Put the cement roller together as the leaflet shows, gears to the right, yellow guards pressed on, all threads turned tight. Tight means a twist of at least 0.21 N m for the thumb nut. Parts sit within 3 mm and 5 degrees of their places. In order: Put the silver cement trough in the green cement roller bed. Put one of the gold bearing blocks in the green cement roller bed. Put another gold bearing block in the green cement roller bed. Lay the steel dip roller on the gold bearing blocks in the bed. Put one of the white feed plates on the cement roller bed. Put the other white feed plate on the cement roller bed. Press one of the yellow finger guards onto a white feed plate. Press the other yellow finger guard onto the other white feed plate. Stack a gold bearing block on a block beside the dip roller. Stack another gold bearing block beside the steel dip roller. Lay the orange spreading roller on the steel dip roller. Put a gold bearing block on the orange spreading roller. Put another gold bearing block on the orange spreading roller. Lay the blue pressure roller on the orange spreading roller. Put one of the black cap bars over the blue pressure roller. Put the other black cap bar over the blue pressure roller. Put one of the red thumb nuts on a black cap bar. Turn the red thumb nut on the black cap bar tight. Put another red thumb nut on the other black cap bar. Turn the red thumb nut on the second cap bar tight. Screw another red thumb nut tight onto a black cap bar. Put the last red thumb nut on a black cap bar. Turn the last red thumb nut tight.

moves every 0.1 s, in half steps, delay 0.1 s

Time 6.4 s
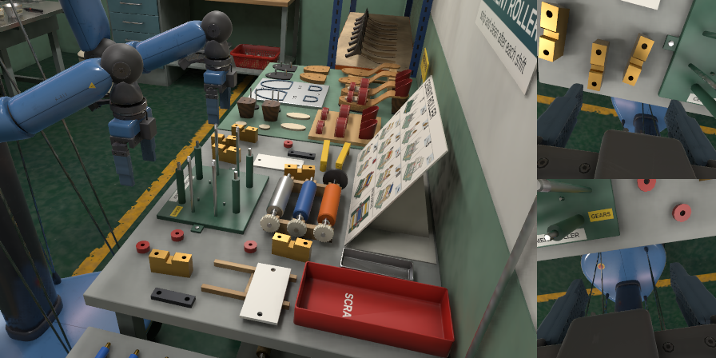C532 R434623448500600500480500402094e360590431 L471623523500600500480500402094e395588532

hold
R492498503499500494500
R479494506499500486500
R463484508496500478500
R451470509493500473500
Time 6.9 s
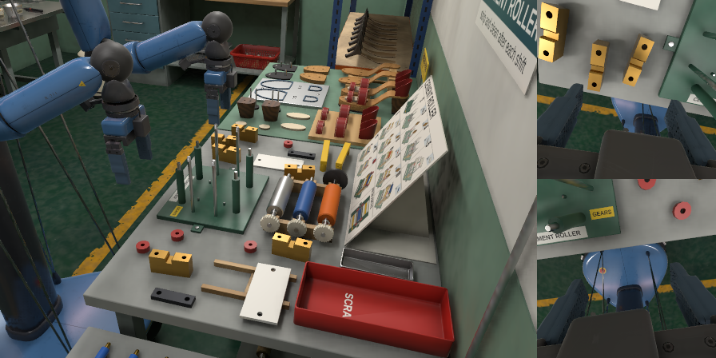C532 R431622449507600499480501402094e356590430 L471623523500600500480500402094e395588532

R451466509494500477500
R463472508496500482500
R478482504499500488500
R494494501500500496500
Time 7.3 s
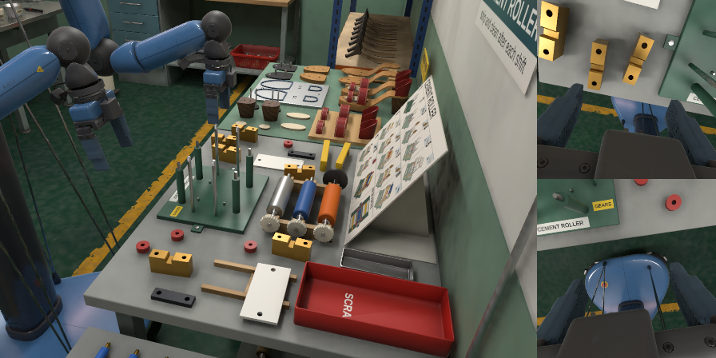C532 R421615450525597496480501402094e340589423 L470623523500600500480500402094e395588532

hold
hold
hold
L498498500 B503500499
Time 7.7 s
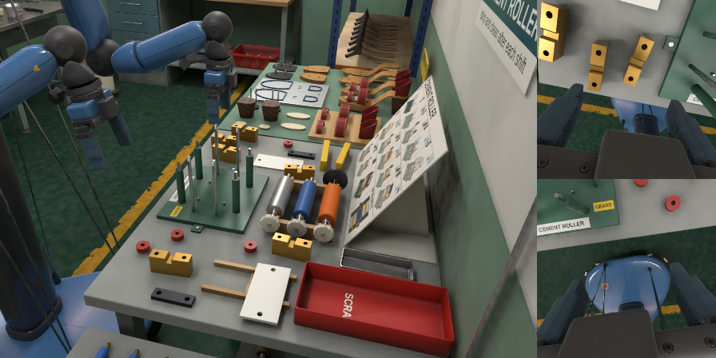C532 R422615450525597495480501402094e340589423 L471623523500600500480500402094e395588532

B509501498
R500500500 B518503496
B526504494
B531504493
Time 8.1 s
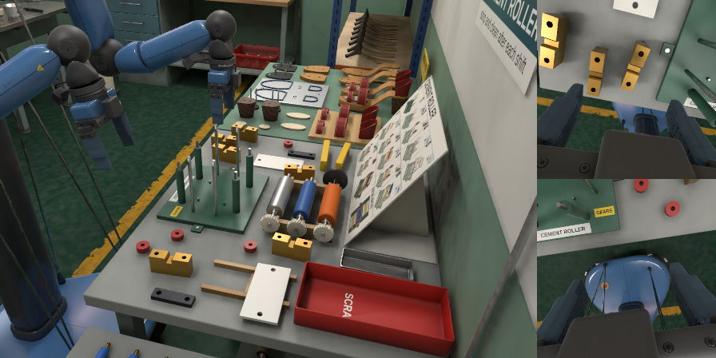C532 R427615449525597495478501402094e346589423 L477622521501600500478500402094e403588531

B531504493
B528504493
B523503494
B515502496
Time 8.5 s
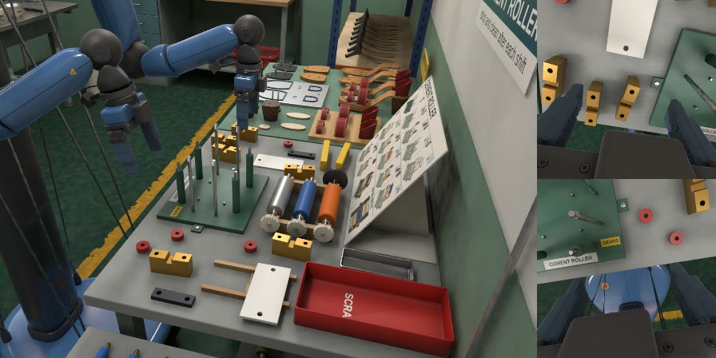C532 R441615446524597495476500403094e358589422 L493623517500600500476500403094e417588529

B506501498
hold
hold
hold
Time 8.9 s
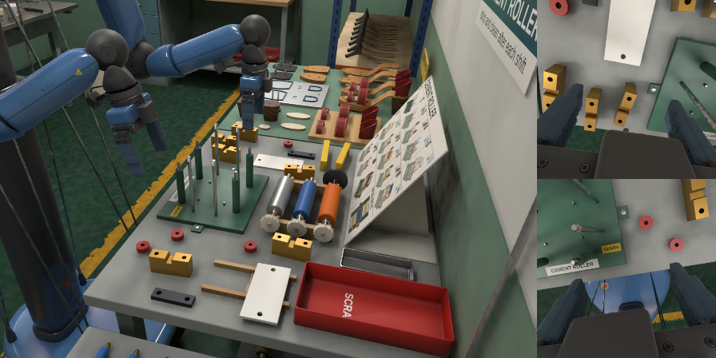C532 R442615446524597495476501403094e359589422 L494623516500600500476500403094e418588529

hold
hold
R525492492496484501471 L508490497499510492500 B500500500
R548482485490466499500 L512476496498520484500
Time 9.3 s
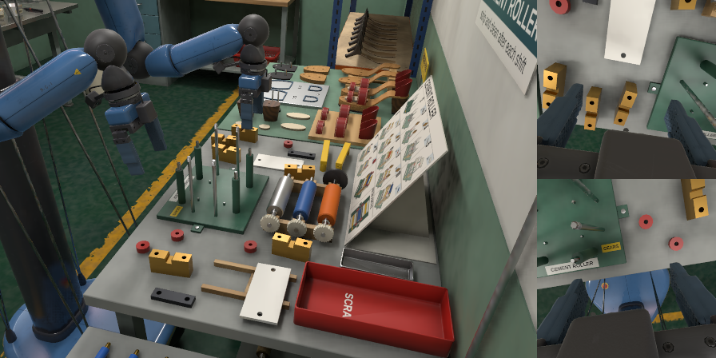C532 R444614445525597495481499402094e360589423 L494622516502600500473500404094e417588529

R567474476486452498500 L516456496497530478500
R585470472482442499500 L520440495498538472500
R595468469477436497500 L523428493500544470500
R599466468475434497500 L525422492502546469500
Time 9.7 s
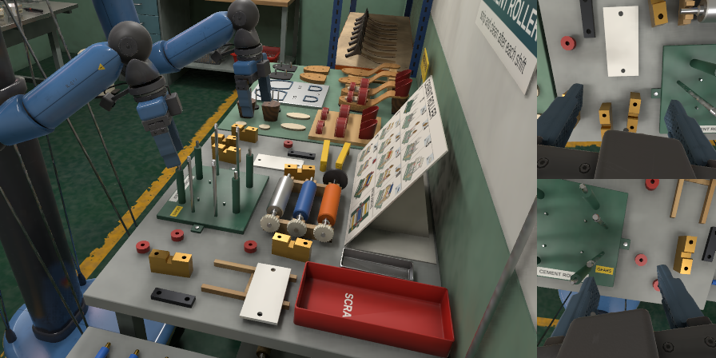C532 R462608440529596493523486404065e376590428 L498609515522598495448507415094e415588529

R600464468476432499500 L525418492506546469500
R599464468476432499500 L523418493508544469500
R597464468473434498500 L521416493511544466500
R597466468471434498500 L519416493513542466500
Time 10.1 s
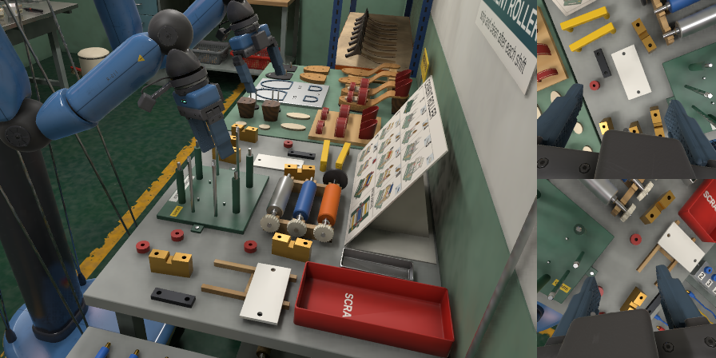C532 R484600433533594491567470432065e397587430 L503591513543590490426528439094e417588529

R597464468472434500500 L521416493515540466500
R599464468472434500500 L523416493517540465500
R599466468472434500500 L523418493519538465500
R599466470470434500500 L521420493519536465500
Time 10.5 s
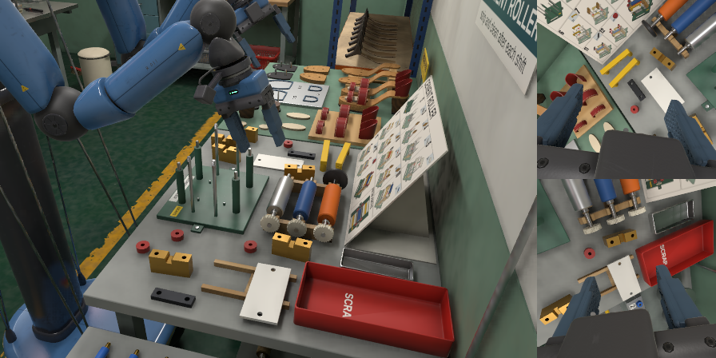C532 R506593426538592490590461481065e415580429 L508572512561578485423555468094e421587529

R599464470470436500500 L519424493522532467500
R597464470470436500500 L515432494520528469500
R597466468468436500500 L511448494515520476500
R597466470466436501500 L508464497512512482500
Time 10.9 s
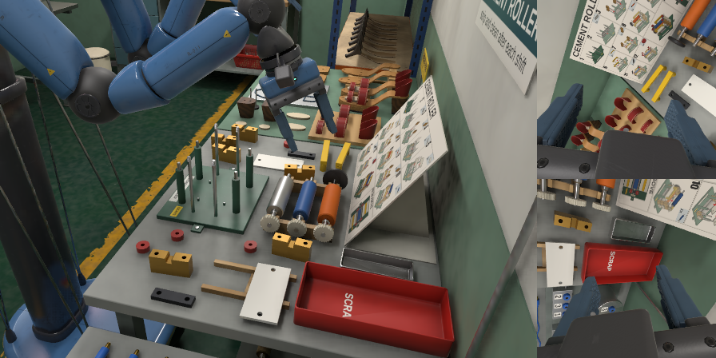C532 R528585419543590488586464535065e432568427 L512557510574565482433574494094e425586528

R597464470466436501500 L504482499507506491500
R599464470466436501500 L502494500
R597466470466438501500
R593466471466442501500
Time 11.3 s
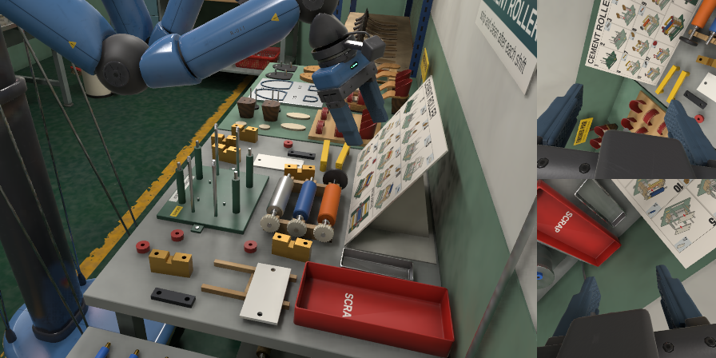C532 R550577412547587487559480578065e447552424 L513555510576562482436577498094e426586528

R581470474468450502500
R566476481474458502500
R545484490482470501500
R527490494490482499500
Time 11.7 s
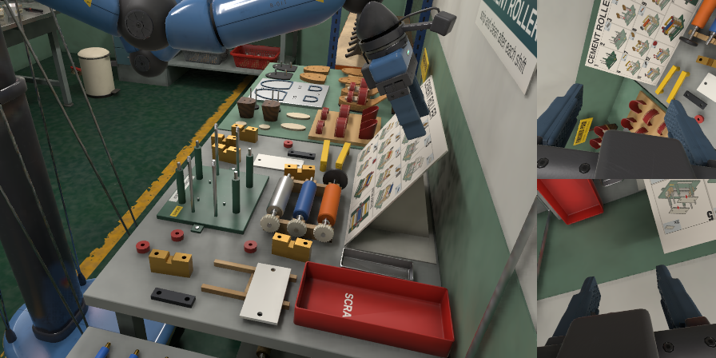C532 R565572407550585486531498595065e457534422 L513555510576562482436577498094e426586528

R512496498496492499500
hold
hold
hold
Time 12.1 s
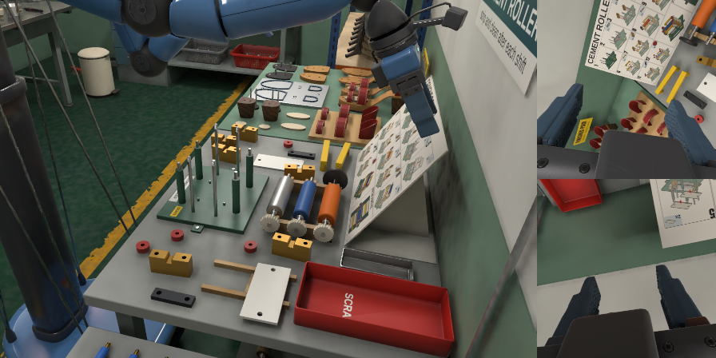C532 R567571407551585486527500596065e458532421 L512555510576562482436577498094e426586528

R500502500 L500500500
R500508500e500506500 L500506500e500508500
R500516500e500516500 L498516500e500518500
R500526500e500526500 L498526500e500528500
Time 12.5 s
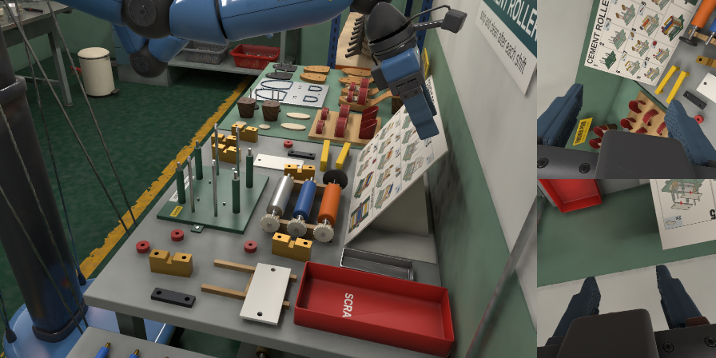C532 R567574407551585486527500596065e458533421 L512557510576562482436577498094e425588528

R500532500e500534500 L500532500e502534500
R500538500e500540500 L500538500e500540500
R500546500e500542500 L500546500e494542501
R500550500e500542500 L500550500e488544504
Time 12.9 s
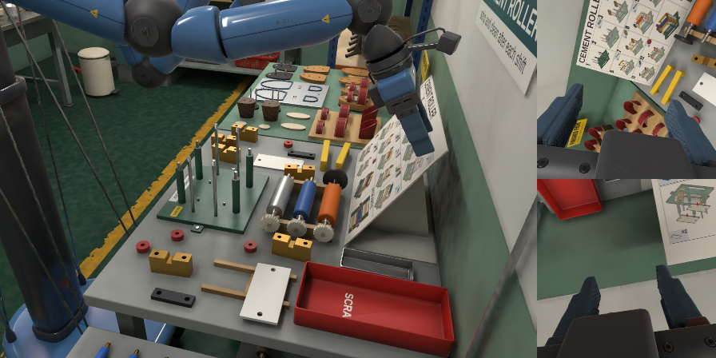C532 R567583407551585486527500596065e458542421 L512566510576562482436577498094e425596528

R498546500e500542500 L500546500e492542501
R498538500e500540500 L498538500e500540500
R498536500e500538500 L498536500e502540500
R500538500e500538500 L500538500e500540500
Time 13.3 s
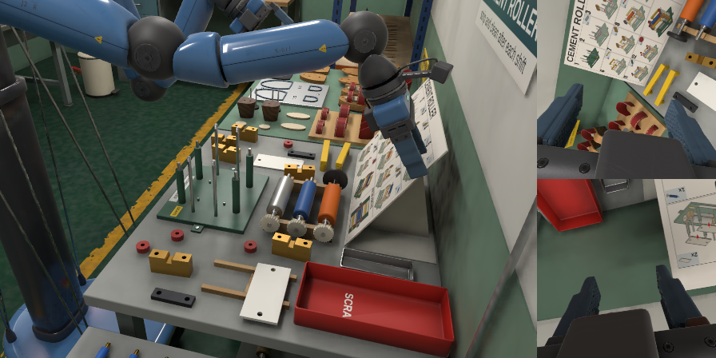C532 R567591407551585486527500596065e457549421 L512574510576562482436577498094e424603528

R500540500e500538500 L500540500e498540500
R500538500e500538500 L500538500e500540500
R500536500e500538500 L500536500e502538500
R498534500e500538500 L500536500e502538500
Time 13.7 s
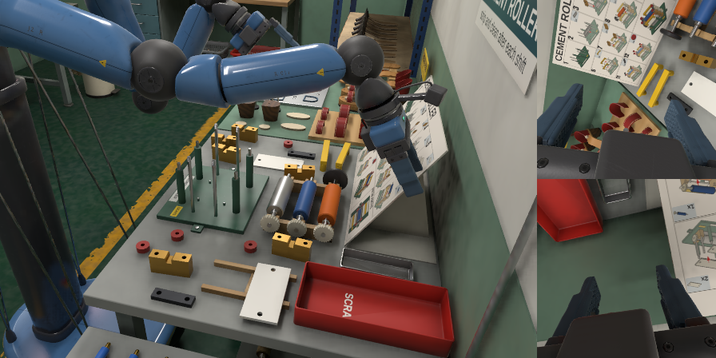C532 R567601407551585486527500596065e457560421 L513584510576562482436577498094e424614528

R498534500e500538500 L498536500e502538500
R500540500e500538500 L498538500e500540500
R500540500e500538500 L500538500e500540500
R500536500e500538500 L500536500e502538500
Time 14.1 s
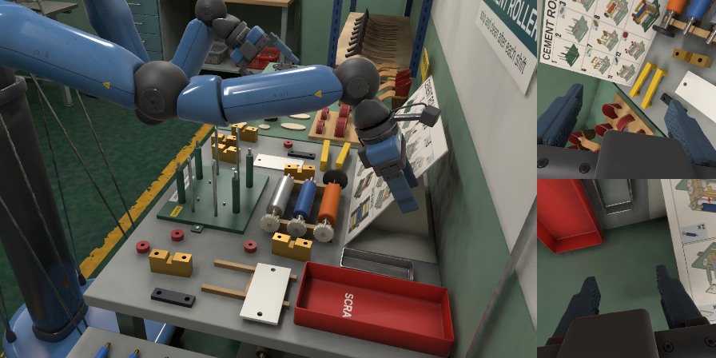C532 R567610407551585486527500596065e457568421 L512593510576562482436577498094e424623528

R500538500e500538500 L500538500e500540500
R498538500e500540500 L500538500e500540500
R498538500e500540500 L498540500e498540500
R500536500e500538500 L498536500e502540500
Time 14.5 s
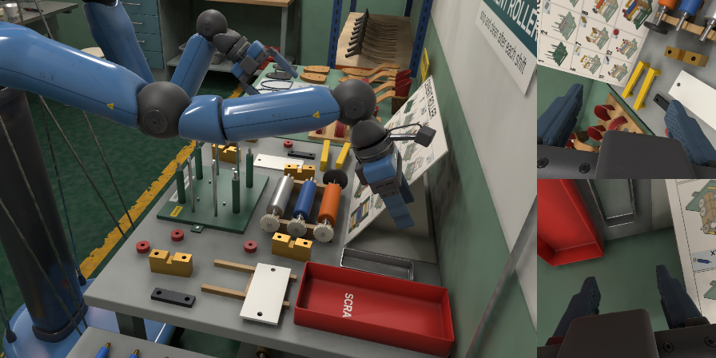C532 R567618407551585486527500596065e457577421 L512602510576562482436577498094e424632528

R500540500e500540500 L500540500e500540500
R500540500e500540500 L500540500e500540500
R500540500e500540500 L500540500e500540500
R500538500e500540500 L500538500e500540500
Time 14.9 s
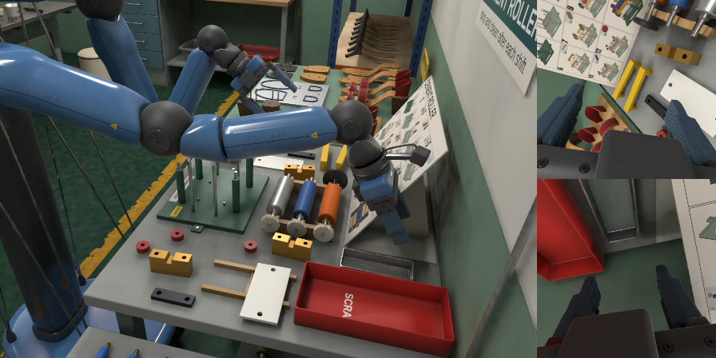C532 R567628407551585486527500596065e457586421 L513611510576562482436577498094e424641528

R498536500e500540500 L500536500e502538500
R498536500e500538500 L498536500e502538500
R500536500e500538500 L498538500e500540500
R500534500e500538500 L500536500e504540499
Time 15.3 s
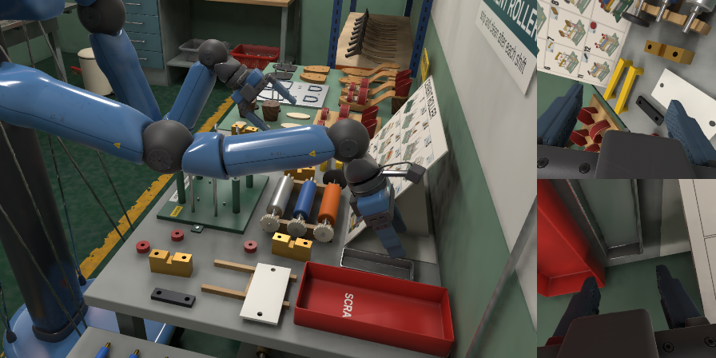C532 R567635407551585486527500596065e457593421 L512618510576562482436577498094e424647528

R500528500e502536500 L500528500e512536498
R500520500e502528500 L500518500e510526499
R500510500e500514500 L500510500e504514499
hold
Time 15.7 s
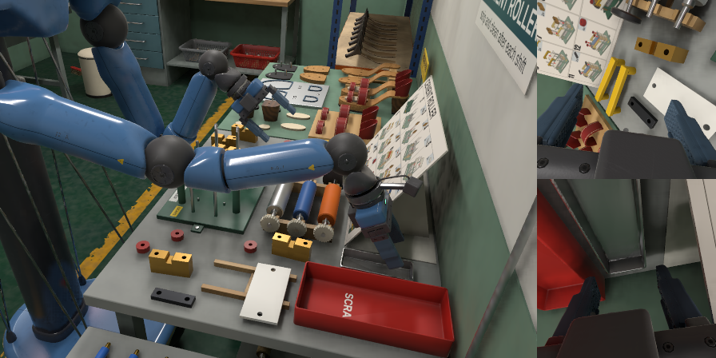C532 R567641407551585486527500596065e458601421 L513624510576562482436577498094e426655528

R498500500
hold
hold
hold
R494526499
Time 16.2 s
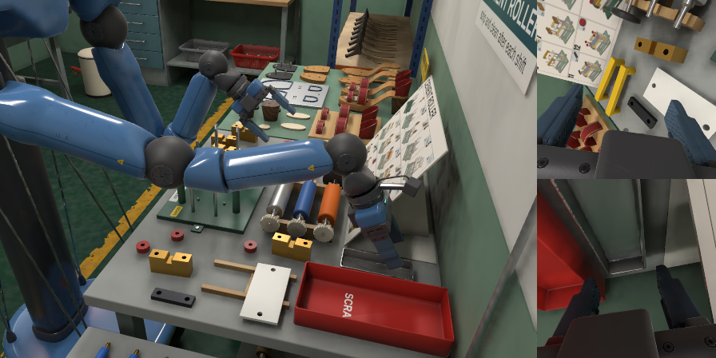C532 R567641407551585486527500596065e458601421 L513624510576562482436577498094e426655528

R490548499498498500500 L498500500
R492548499
R498536500500500500500
R500522500
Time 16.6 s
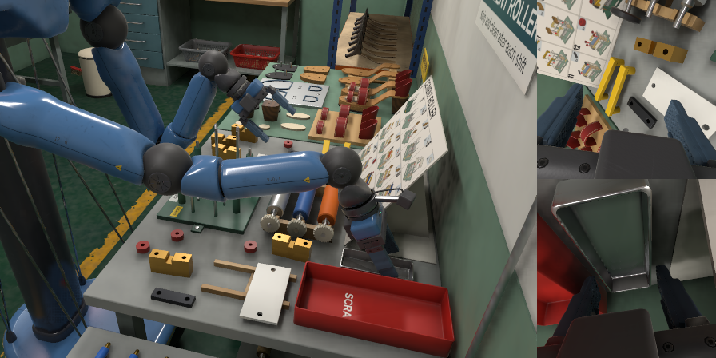C532 R566649407551585486526500596065e456605421 L512624510576562482436577498094e426655528

hold
hold
R498498500500500500479
hold
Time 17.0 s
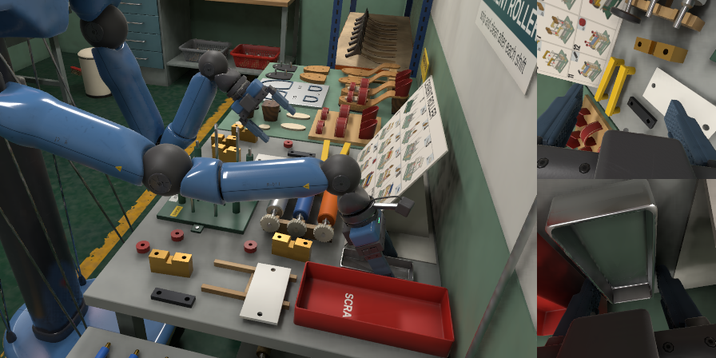C532 R566651407551585486527500596065e456605421 L512624510576562482436577498094e426655528

hold
hold
hold
hold
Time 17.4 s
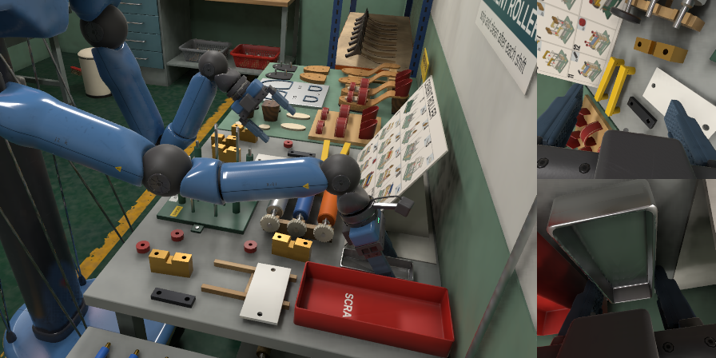C532 R566651407551585486527500596058e456605421 L512624510576562482436577498094e426655528

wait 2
R500496500 L500496500
R500488500e500488500 L500488500e500490500
R500474500e500474500 L500476500e498476500
R498460500e500464500 L498464500e498464500
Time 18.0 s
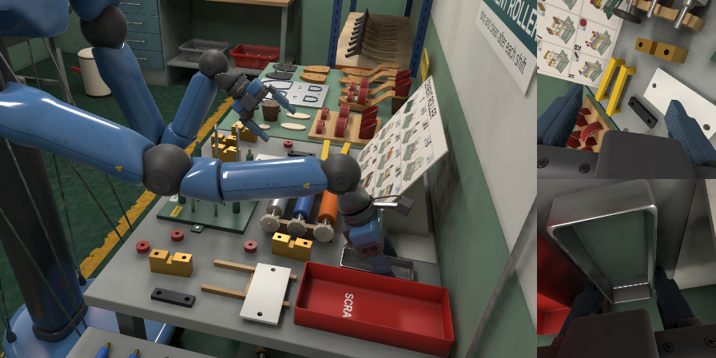C532 R566650407551585486527500596057e456604421 L513623510576562482436577498094e426654528

R498450500e500460500 L498454500e504458499
R498446500e500458500 L498448500e510456499
R500452500e500458500 L498454500e504458499
R500456500e500458500 L500458500e500460500
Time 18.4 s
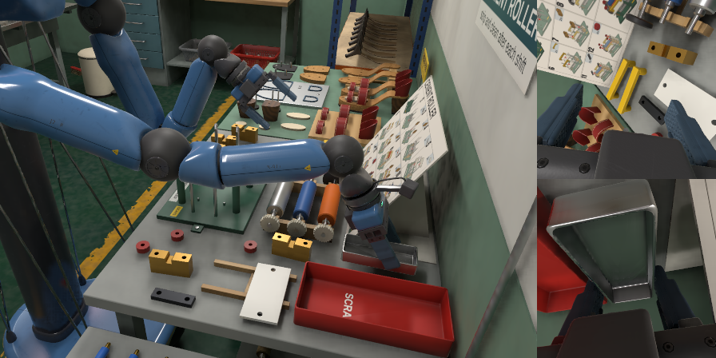C532 R566639407551585486527500596057e456593421 L512612510576562482436577498094e427643528

R500458500e500460500 L500458500e500460500
R498458500e500460500 L498458500e500460500
R498458500e500460500 L498460500e498460500
R500458500e500458500 L500460500e498460500
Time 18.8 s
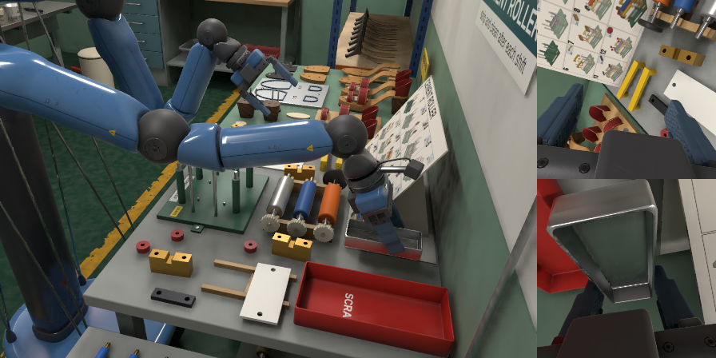C532 R566631407551585486527500596057e456586421 L513604510576562482436577498094e428636528

R500458500e500458500 L500460502e498460500
R498458500e500460500 L498460502e498460500
R498458500e500460500 L498460500e498460500
R498458500e500460500 L498458500e500460500
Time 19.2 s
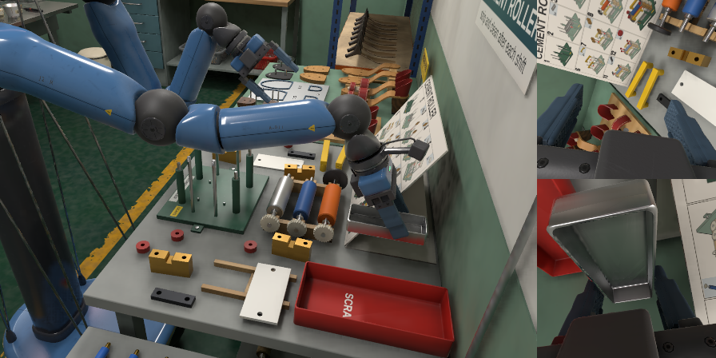C532 R566620407551585486527500596057e456575421 L513594510576562482436577498094e427624528

R500460500e500460500 L500460500e498460500
R500464500e500460500 L500464500e494462501
R500472500e500462500 L500474500e484466502
R498484500e500476500 L498484500e488480502
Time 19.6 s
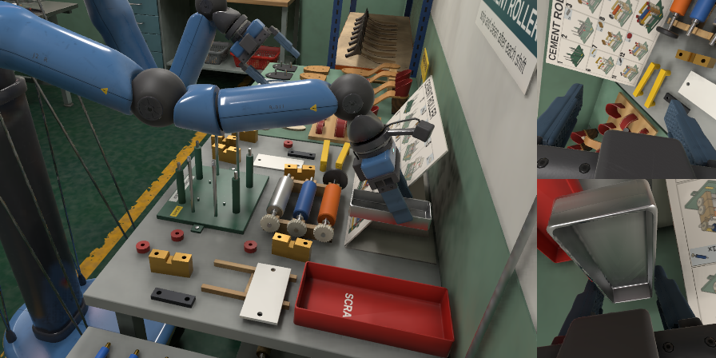C532 R566613407551585486527500596057e456568421 L513586510576562482436577498094e427618528

R498494500 L498494500
hold
hold
hold
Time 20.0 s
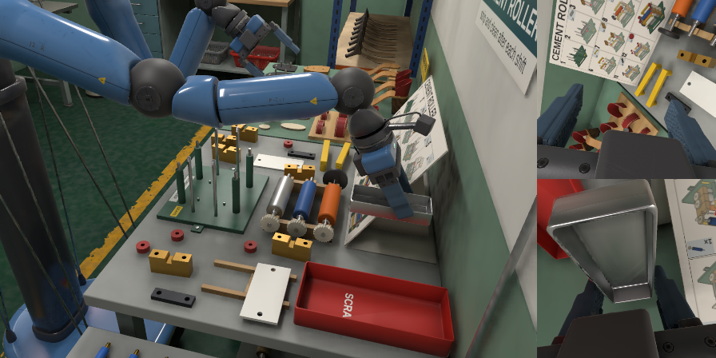C532 R566611407551585486527500596057e456565421 L512584510576562482436577498094e425615528

hold
R485496506512514498500
R470494514524528499500
R456496520532542498500
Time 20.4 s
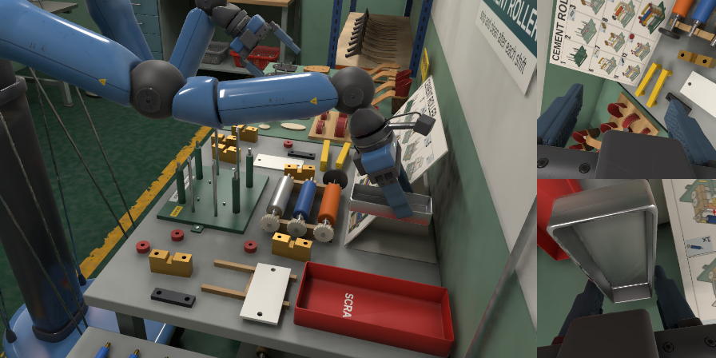C532 R565611407551585487531497595057e455567421 L513584510576562482436577498094e426615528

R449494523538552499500
R445496526542556500500
R445494528544558500500
R445496528543560502500
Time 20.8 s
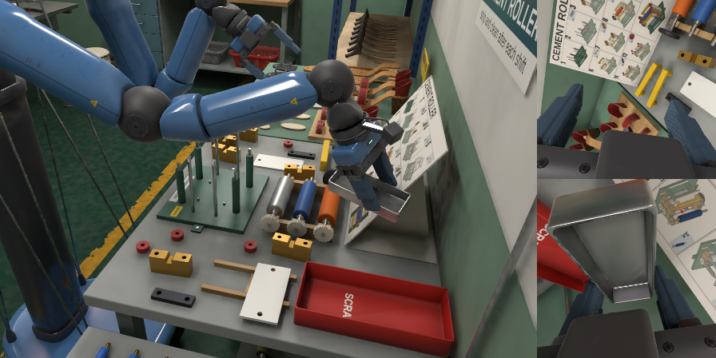C532 R552610413547588494567469568057e447581422 L513584510576562481436577498094e426615528

R445496528543560504500
R446496530543560504500
R446496530541560506500
R448496532542560508500
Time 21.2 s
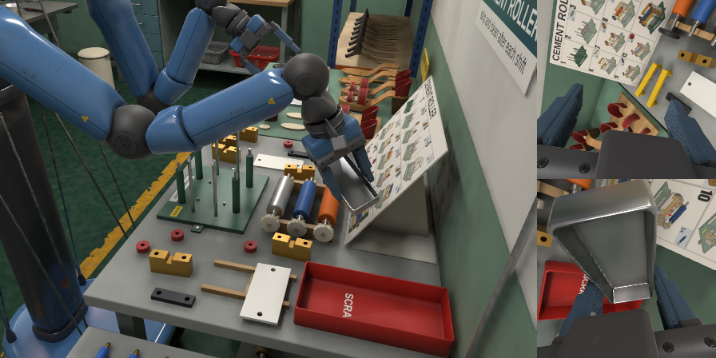C532 R540610419544590501588457519057e440589423 L513584510576562481436577498094e426615528

R448498534542562508500
R448498535540562511500
R448498535540562511500
R451498537540562511500
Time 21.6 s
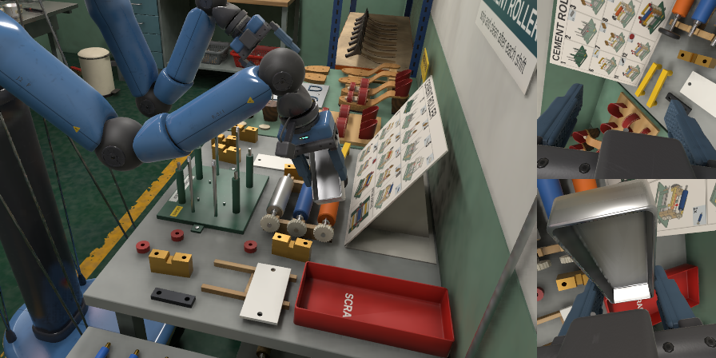C532 R529609426540591509587466464057e434595424 L513584510576562482436577498094e426615528

R451498539538560513500
R453496541538560515500
R453498541538560515500
R453498543538562515500
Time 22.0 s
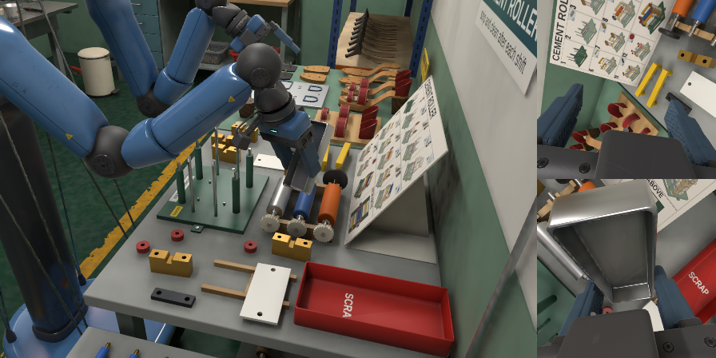C532 R518609434537591518561491421057e428600426 L513584510576562482436577498094e426615528

R454498547539562517500
R454498549537560519500
R454496549537560519500
R453496551537560519500
